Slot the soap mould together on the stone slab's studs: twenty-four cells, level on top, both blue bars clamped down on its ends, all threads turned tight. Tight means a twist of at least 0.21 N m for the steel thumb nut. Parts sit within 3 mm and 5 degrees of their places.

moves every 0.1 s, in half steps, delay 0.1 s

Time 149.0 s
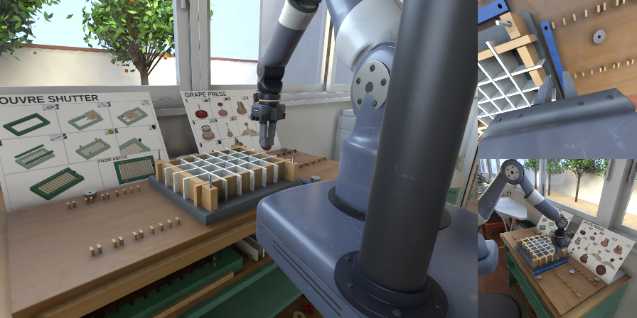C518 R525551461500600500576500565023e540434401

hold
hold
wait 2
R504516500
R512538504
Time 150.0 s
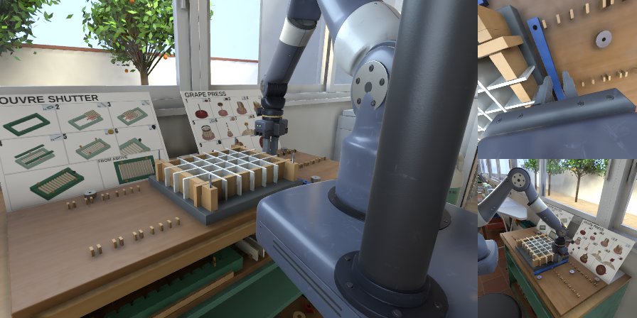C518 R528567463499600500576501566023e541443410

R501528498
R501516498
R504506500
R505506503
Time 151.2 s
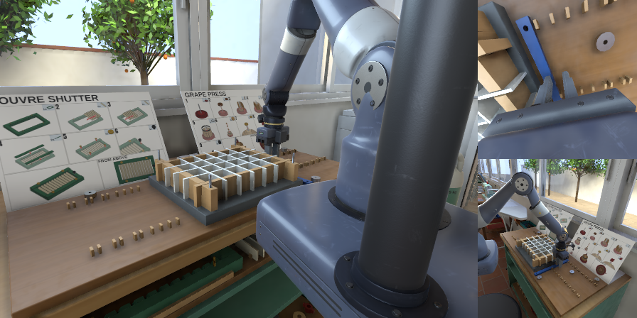C518 R529568464499600500576501565023e541444411

R486480484
R487488487
R491496491
hold
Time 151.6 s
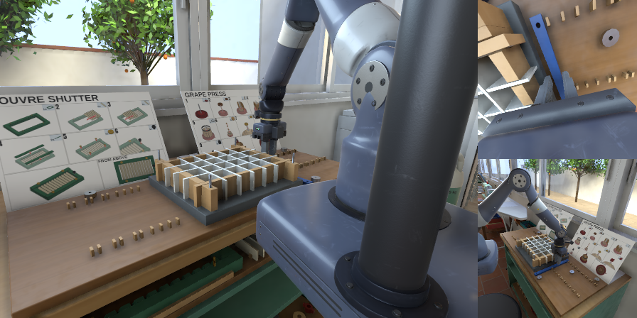C518 R526565461499600500576501566023e540442408

R501498498
hold
R501500498
R500506500500498500500
R497514501500496500500
R497518501
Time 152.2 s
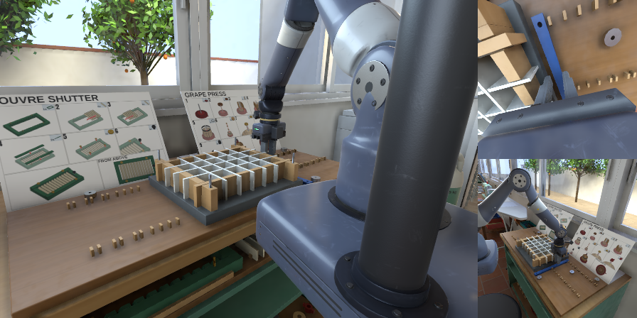C518 R526566461499600500575501566023e539443409

R500518500
R501522498
R501524498
R501516498
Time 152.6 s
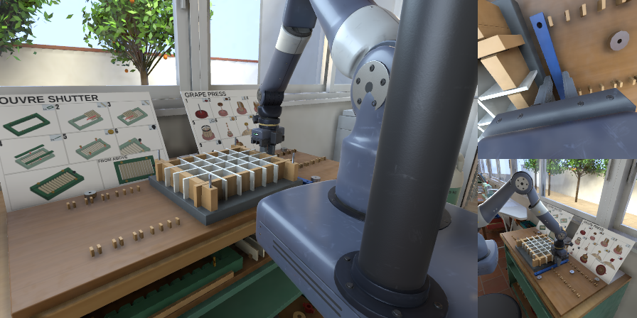C518 R526571461499600500574501567023e538445411

hold
hold
R501498498500498500477
hold
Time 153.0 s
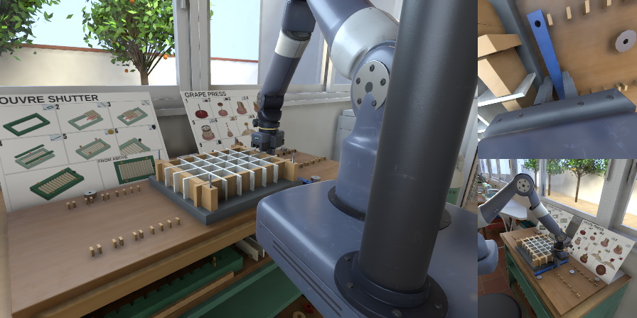C518 R526573461499600500574501567023e538446412

hold
hold
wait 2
R503482499
R503464499
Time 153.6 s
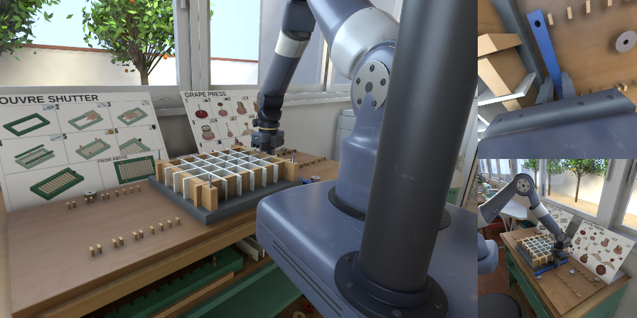C518 R526573461499600500574501567019e538446412

R501444498
R501430498
R501416498
R499414497
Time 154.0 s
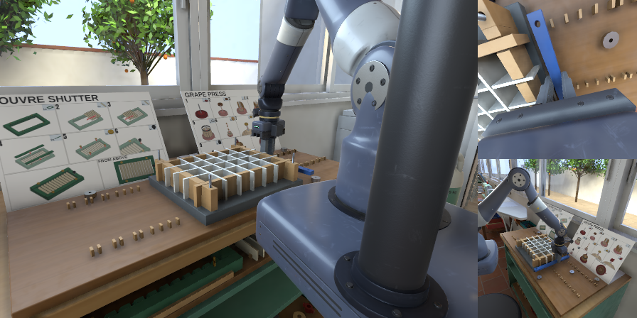C518 R526559461499600500574500568019e540437404

R486420493500502500500
R471436486
R456460480500504500500
R449486477
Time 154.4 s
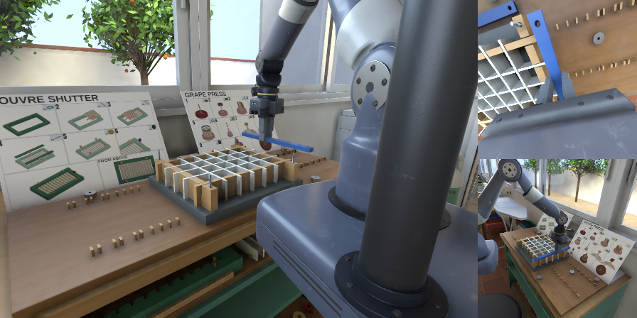C518 R521544459499600500575500567019e539430396

R458506481500502500500
R477514488500502500500
R494512495
hold
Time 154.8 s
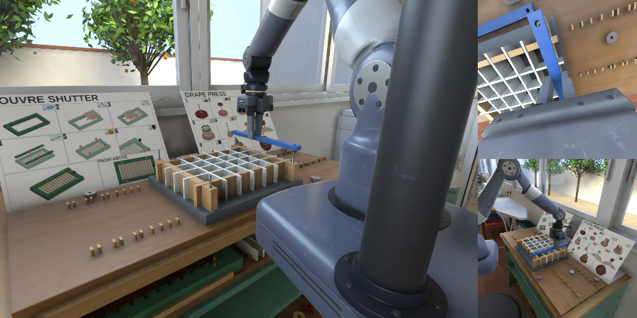C518 R513545456500600500576500565019e536431396

R501498498
hold
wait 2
R500500500
R500506500
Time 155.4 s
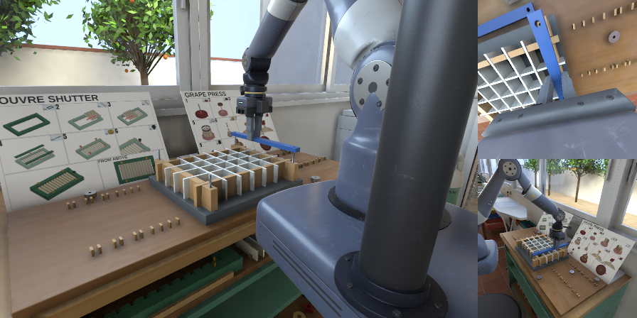C518 R513545456499600500576500565019e536431396

R501510498
R501510498
hold
R501502498
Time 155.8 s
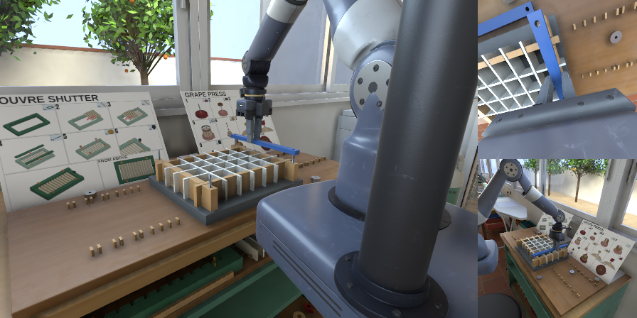C518 R513547456499600500576500565019e535432397

hold
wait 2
R501516498
R501534498
R501532498
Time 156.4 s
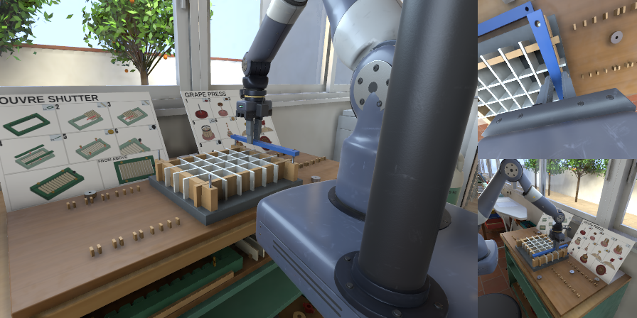C518 R513550456500600500576500565019e535434399

R501520498
R501510498
hold
hold
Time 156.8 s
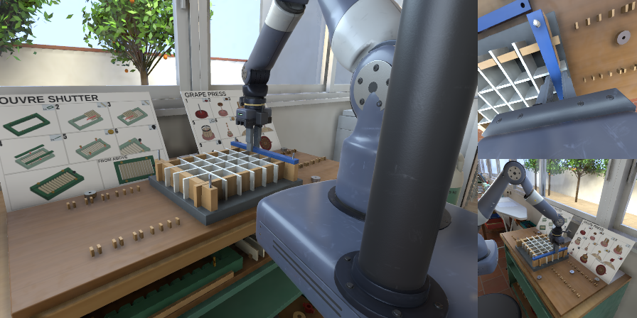C518 R513554456499600500576500565019e534435400

R501498498
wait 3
R501500498500500500510
hold
hold
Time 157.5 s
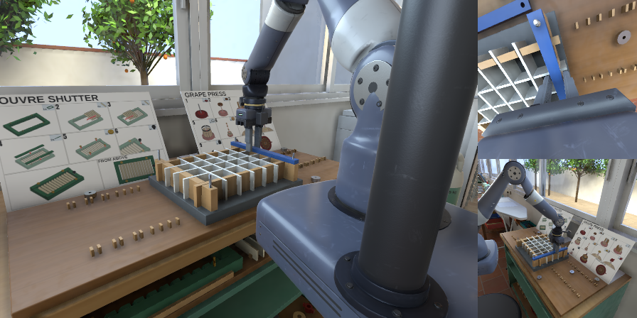C518 R513554456500600500576500565029e534435400

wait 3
R502488501
R502468501
R489456499500510500500
R462462499500534500500
